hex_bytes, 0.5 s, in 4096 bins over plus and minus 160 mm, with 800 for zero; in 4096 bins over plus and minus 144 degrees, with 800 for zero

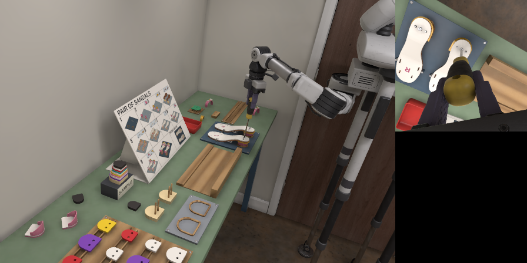R 298 540 1320, 0 100 0, 32 0 -95, 31. Base. Camera 761, 5 47 88, 99 -11 0

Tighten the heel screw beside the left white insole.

80880079780180292DCDC800800800
